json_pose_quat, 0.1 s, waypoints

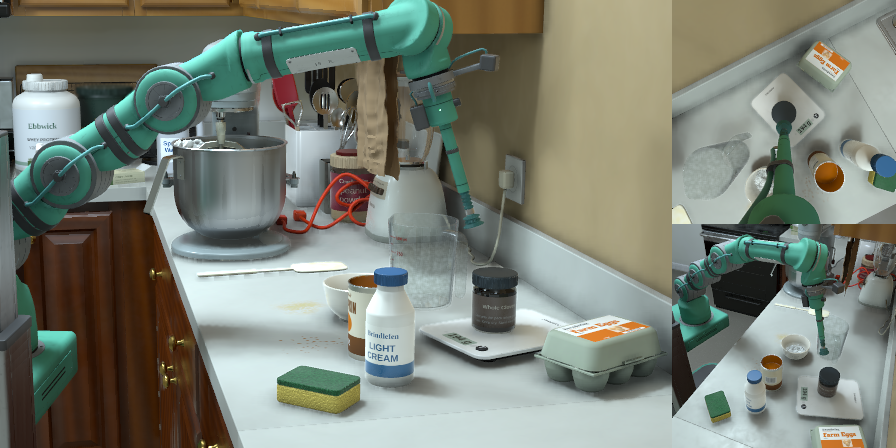R -17 -777 178, -3 -30 -95, -100 6 1, 40. Camera -1678 -620 523, 98 3 -20, 3 -100 0
{"arm": {"position": [-0.017, -0.777, 0.178], "rotation": [0.113, 0.680, -0.718, 0.100], "gripper": 0.040}}

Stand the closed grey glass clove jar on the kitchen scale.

{"done": true}
